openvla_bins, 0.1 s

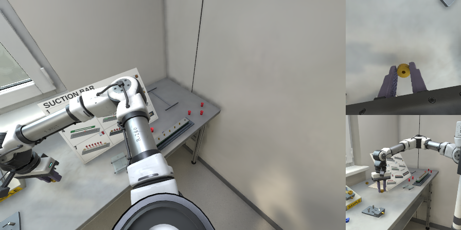R -458 243 526, 1 70 72, -99 8 -6, 24. Base. Head -9 46. Camera 598, 0 -70 -72

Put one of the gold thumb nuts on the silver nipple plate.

120 132 128 128 133 133 3 128 128 128 128 128
